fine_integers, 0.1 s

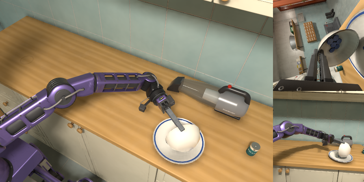R 575 471 148, 86 -50 -13, 5 33 -94, 5. Camera 642 11 864, -32 57 -76, 87 49 0
57524,47058,14814,-6670,17691,-12867,508

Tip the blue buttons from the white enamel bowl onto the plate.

57241,47368,14887,-6671,17082,-13422,9
